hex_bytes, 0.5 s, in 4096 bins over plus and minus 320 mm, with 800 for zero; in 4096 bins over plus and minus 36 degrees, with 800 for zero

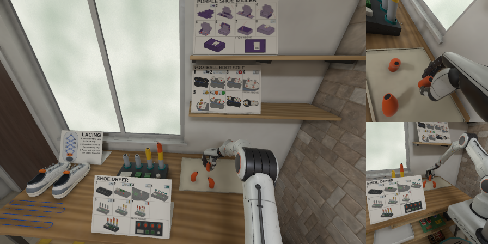R 196 771 748, 0 100 0, -55 0 83, 27, tips 22 41 176, 33 88 178, 9 91 178, -14 57 87, -30 57 79. Base. Camera 853, 0 46 89, 100 0 0

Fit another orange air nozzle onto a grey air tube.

924742530800800800EA08028167FB7FF7F17FB7FF7F17FA7FB80B7E17F980C7DC800800800
